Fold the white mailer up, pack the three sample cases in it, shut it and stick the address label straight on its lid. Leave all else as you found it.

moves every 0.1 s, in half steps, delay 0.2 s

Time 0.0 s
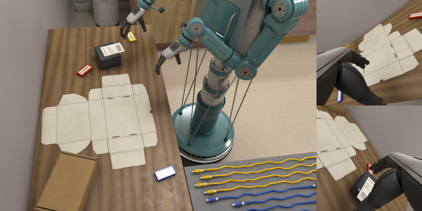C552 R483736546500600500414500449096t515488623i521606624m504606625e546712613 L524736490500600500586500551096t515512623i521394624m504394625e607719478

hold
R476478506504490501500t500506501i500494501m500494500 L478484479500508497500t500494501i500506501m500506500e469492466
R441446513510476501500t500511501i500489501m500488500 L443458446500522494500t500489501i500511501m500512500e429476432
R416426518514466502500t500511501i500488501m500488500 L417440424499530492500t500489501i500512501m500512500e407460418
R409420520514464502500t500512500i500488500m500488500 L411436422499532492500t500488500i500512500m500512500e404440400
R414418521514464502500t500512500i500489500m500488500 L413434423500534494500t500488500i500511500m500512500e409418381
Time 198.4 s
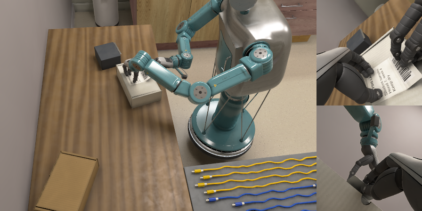C552 R501767509419547466457412482000t515540624i521551625m504552625e555773603 L481768502497600497554499416039t515481624i521429625m504426625e555737452

R498496499t500499500i500503500m500503500 Li501493501
R497496500t500498500i500503500m500503500
Rt501494500i500507500m500507500 Li500492501m499498501
R499498502t501490499i500510500m500510500
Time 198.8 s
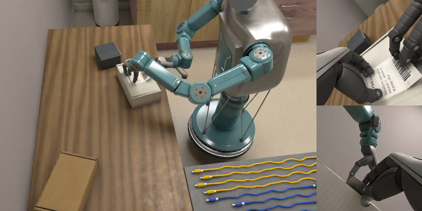C552 R501766509419547466457412482002t514537624i521554625m504554625e555773603 L481768502497600497554499416039t515481624i521428625m504425625e555737452

R500498500t501489499 Li500491501
R509498505t501491499 Lm500499501
R521500510e502502510
R528502510 Li500490501
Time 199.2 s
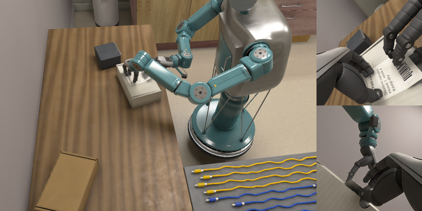C552 R501765509418547466457412482021t515527624i521563625m504564625e555773604 L482768502497600498553499415040t515481624i521428625m504425625e555737452

R531500513t501496501
R535496527
R536488547 L499522492494496498500
R526480569t501499500e508492567 L501512493493492496500i498494502
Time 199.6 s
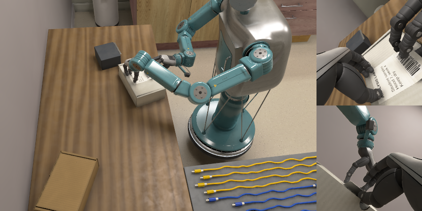C552 R505765512418546466457411482023t515525624i521564625m504564625e555773606 L482768502498600498553500415041t515481624i522424625m504426625e555737452

R507476585t500501500e503480584 L504500495493488496500i498497501
R490478589t500502500e502472588 L510492498494478498500i498500501m500501500
R477480583t499504500e501466585 L520486504498470499500i499503500m500501499
R469484573t499505500e502462575 L529486512500460500500i500505499
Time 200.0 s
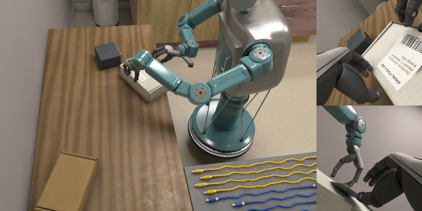C552 R509760530419547466457412482025t516524624i521564625m504564625e557770624 L483767502499600496561497421045t515481624i521419627m504424626e556737450

R463490568e506462568 L537494515498450499500i500506499
R460492566e508460565 L540500518498448499500
R463492563e510460559 L537502515500450500500
R466492555e510464550 L528510510501462498500
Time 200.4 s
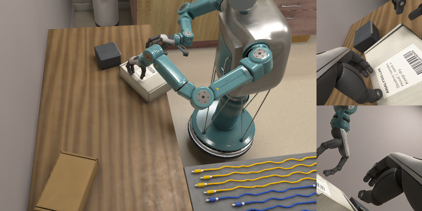C552 R502758543419547466457412482020t515528624i521564625m504564625e558764636 L489765504501600495581497441042t515481624i521424626m504425625e559739447

R467494548e509468542 L518520507501474498500e504508498
R465494544e508470533 L507528504500484500500
R469496539e508474528 L502526501500490500500
R482498524 L503526500i501499500
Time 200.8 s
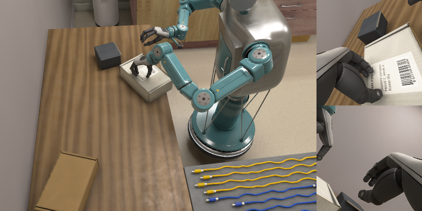C552 R495756555419547466457412482020t515529624i521564625m504564625e560756647 L494768506501600496593497464041t515481624i520426626m504425625e560741446

hold
hold
hold
Li501498501
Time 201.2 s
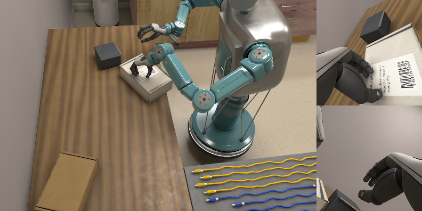C552 R492755559419547466457412482020t515529624i521564625m504564625e561752651 L494768507499600497594500467040t515481624i521427625m504426625e561742446

Lm500500501
R496502499 Li501497501
R496504499
hold
Li501496501
hold
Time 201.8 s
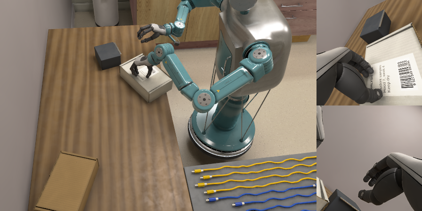C552 R492756559419547466457412482020t515529624i521564625m504564625e561752651 L494768507499600497594500467040t515481624i521427625m504426625e561742445

hold
L503508500
L503494500
L503478500i501496501
L505468504i501499500
L522476524500500500500i500502500
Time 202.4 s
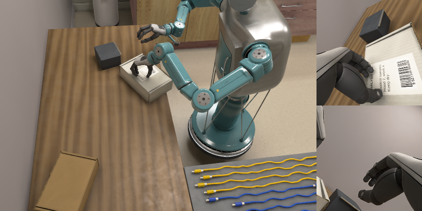C552 R491756559419547466456412482020t515529624i521564625m504564625e561753651 L495767507501600496594497467042t515481624i522424626m504425626e560742446

L541492545502500504500i499503499
L550500553502500507500
L549502550502500507500
L531502532
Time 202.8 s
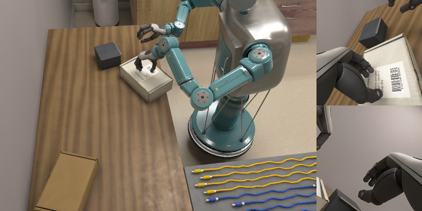C552 R492756559419547466457412482020t515529624i521564625m504564625e561752651 L502763514498600497594500467041t515481624i521426625m504426626e559741448

hold
hold
L500500500
L500502500
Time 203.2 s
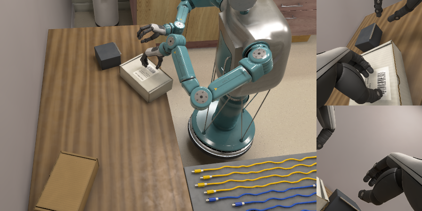C552 R492756559419547466457412482020t515529624i521564625m504564625e561752651 L506763518497600497594502467041t515481624i521426625m504426626e559743449

L498516499
L497530497
L498528499
L500520500
L500516500
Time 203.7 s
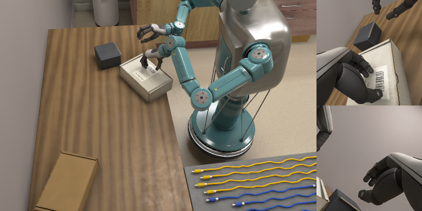C552 R492756559419547466457412482020t515529624i521564625m504564625e561752651 L506766518497600497594502467041t515481624i521426625m504426626e560744449

L497514497
L492514494
L486514486m500499500
L481512482t499498501
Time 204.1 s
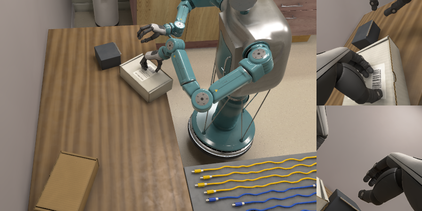C552 R492756559419547466457412482020t515529624i521564625m504564625e561752651 L506769518497600498594502467041t516482624i521426625m504427625e560746449

L480512480t499499500
L480512480t499495500i500502500m500501500
L481512479t499491499i500505500m500503500
L483512480t499490498i500506499m500503499
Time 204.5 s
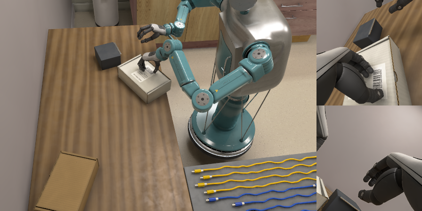C552 R492756559419547466457412482020t515529624i521564625m504564625e561752651 L502769516497600498594502467042t517482624i521426625m504426625e561745448

L481512482
L480512480t499495500i500502500m500499500
L481510482t498499501i500499501
L489510488t499501501i500498501
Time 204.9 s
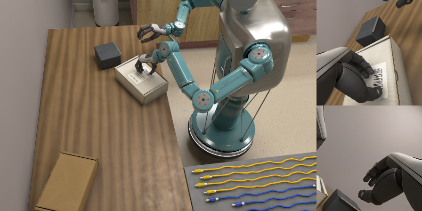C552 R492756559419547466457412482020t515529624i521564625m504564625e561752651 L499769512497600498594502467032t517476623i521430624m504429624e561744447

Lt498503500i500497500m500499500
L498512496t498503500m500499500
Lt498504500
Li500497501
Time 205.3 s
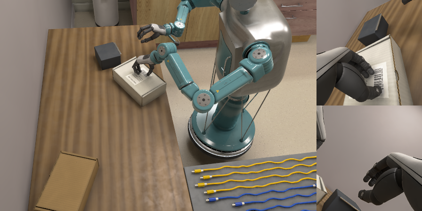C552 R492756559419547466457412482020t515529624i521564625m504564625e561752651 L496769510497600498594502467032t517475623i521430625m504427625e561744447

L498512496502498494500t498504501
L498512496506498490500
L498514496507500485500
L498516496507500485500e498496499
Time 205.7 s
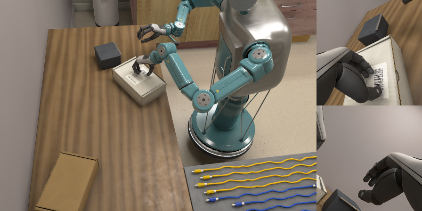C552 R492756559419547466457412482020t515529624i521564625m504564625e561752651 L496769510498600499594502467034t516477623i521429625m504427625e561744447

L501516496503500490500t500501500i500496500m500498501
Li500494501m500497502
Li500494501
Li500494501m500497503
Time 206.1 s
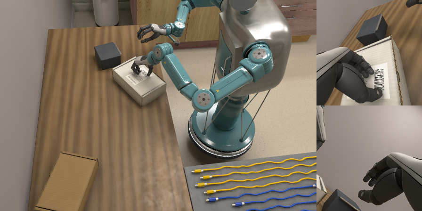C552 R492756559419547466457412482020t515529624i521564625m504564625e561752651 L496768510505600504594497467037t515480624i521429625m504427623e560743446

Rt500497500i500504500m500503500 L501514498t500503500i500491501m500494503
Rt500491500i500510500m500509500 L500498497t500509500i500485500m500487503
Rt500487500i500514500m500514500 L501478496t500514500i500479499m499478502
Rt500489500 L504458493i500487499m499477501
L511448483500500500500i500497500m500492499
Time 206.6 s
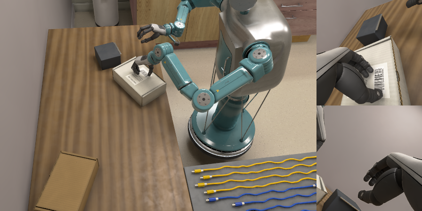C552 R492756559419547466457412482030t515524624i521570625m504570625e561753651 L496767510506600504594496467051t515485624i521417626m504420626e560742446

L533454452501500508500i500503501m500503499
L553460419503502515500
L568464401503502518500i500502500
L571464398502502520500m500502500
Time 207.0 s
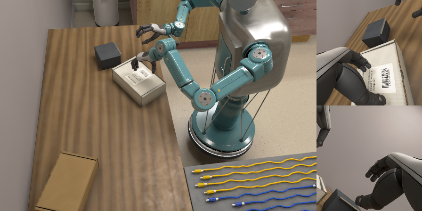C552 R491756559419547466457412482048t515516624i521578625m504579625e561752651 L501757502502600504594500467070t515494624i521410625m504409626e566739436

R500500500 L572464396502502520500
L567464402501502517500e622466415
L542478438499502510500
L514492480500502503500
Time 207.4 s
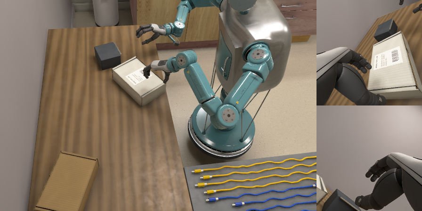C552 R492756559419547466457412482048t515515624i521578625m504579625e561752651 L513750483488599506593513466069t515495624i521412625m504411626e583738421

L498500499
hold
hold
hold
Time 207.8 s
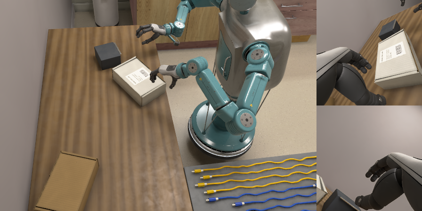C552 R491756559419547466457412482048t515515624i521578625m504579625e561752651 L518747475484598506592518465068t515495624i521412625m504411626e593734414

R502500501
hold
hold
R500500500
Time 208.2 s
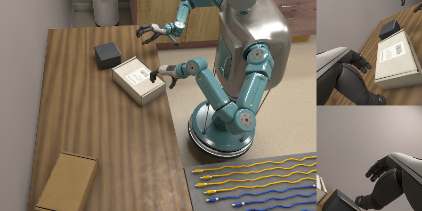C552 R492756559419547466457412482048t515515624i521578625m504579625e561752651 L518747475484598506592517465068t515495624i521412625m504411626e593734414

hold
hold
hold
hold
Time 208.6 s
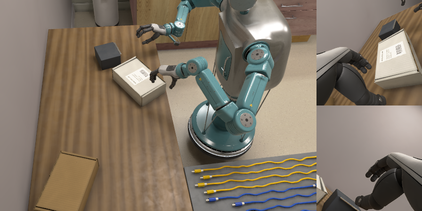C552 R492756559419547466457412482048t515515624i521578625m504579625e561752651 L518747475484598506592517465068t515495624i521412625m504411626e593734414

hold
hold
hold
hold
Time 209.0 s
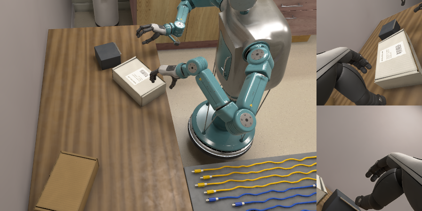C552 R492755559419547466457412482048t515515624i521578625m504579625e561752651 L518747475484598506592517465068t515495624i521412625m504411626e593734414

done
